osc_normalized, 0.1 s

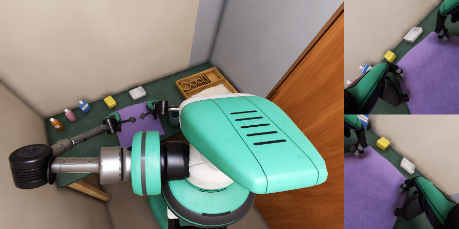R 427 204 41, 1 -1 -100, 90 44 0, 44, tips 15 17 124, 24 76 125, 6 76 125, -10 40 66, -21 39 60. L 356 394 40, 0 0 -100, -97 -24 0, 44, tips 15 -17 124, 24 -76 125, 6 -76 125, -10 -41 66, -21 -39 60. Base. Camera -134 162 940, 52 -7 -85, -6 -100 4

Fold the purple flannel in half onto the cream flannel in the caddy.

[-0.002, 0.000, -0.005, 0.000, 0.000, 0.000, 0.09, 0.000, 0.000, 0.000, 0.000, 0.000, 0.000, 0.000, 0.000, 0.000, 0.000, 0.000, 0.000, 0.000, 0.000, 0.000, 0.001, -0.001, -0.006, 0.000, 0.000, 0.000, 0.08, 0.000, 0.000, 0.000, 0.000, 0.000, 0.000, 0.000, 0.000, 0.000, 0.000, 0.000, 0.000, 0.000, 0.000, 0.000, 0.000, 0.000, 0.000]
